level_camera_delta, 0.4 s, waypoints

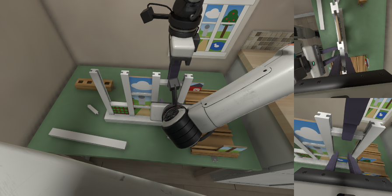R 82 416 289, 6 69 72, 100 0 -8, 38. L 83 311 307, 0 100 0, 8 0 100, 17. Base. Head 13 53. Camera 1340, 0 80 60, 100 0 0

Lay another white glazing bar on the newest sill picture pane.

R500500500 L501571500500500500483 B500500500 E499500
